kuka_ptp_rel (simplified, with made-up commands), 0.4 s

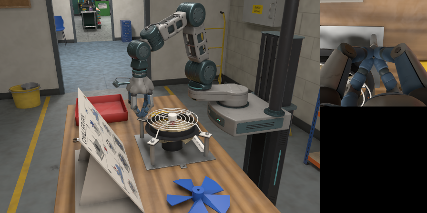R joints 13 -35 8 113 0 59 157, 534 91 124, 0 0 -100, -70 -72 0, 6, tips 0 -13 158, 13 0 158, 0 13 158, -13 0 158. Torso joints 588. Base. Camera 723 1159 597, -23 -90 -38, -97 25 -1

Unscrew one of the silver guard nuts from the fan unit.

PTP_REL {A1 3.15, A2 -4.61, A3 2.37, A4 -0.46, A5 0.08, A6 -1.85, A7 -10.61}
GRIP(5.4)
